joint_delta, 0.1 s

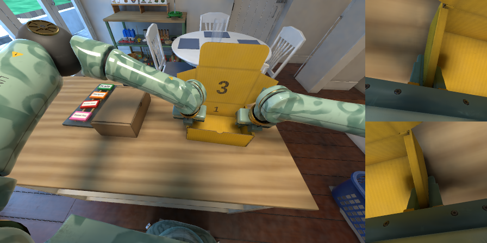R joints 102 44 -97 116 88 -90 101, 554 -173 21, 39 1 -92, 4 -100 1, 10. L joints 117 17 -114 108 94 -81 121, 540 46 22, 39 1 -92, 3 -100 1, 10. Torso joints 194. Base. Camera 207 14 421, 62 12 -77, 19 -98 0

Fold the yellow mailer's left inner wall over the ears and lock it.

R497459499431487528468498 L479514505450479523437499 B500500500
